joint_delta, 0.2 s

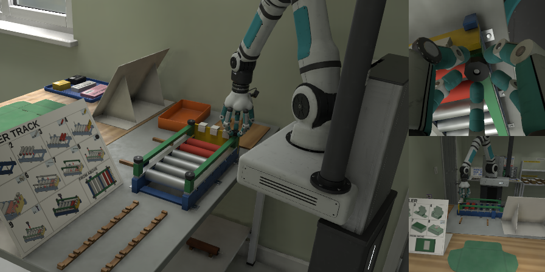R joints 30 21 127 0 33 -149, 417 -206 125, 0 0 -100, -49 87 0, 36, tips 0 -26 146, 25 -8 146, 15 21 146, -15 21 146, -25 -8 147. Torso joints 692. Base. Camera -289 1046 756, 51 -75 -42, -81 -58 7

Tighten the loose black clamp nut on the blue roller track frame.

R501504499499497345501t500500500i500500500m500500500r500499500l501500500 B500500500
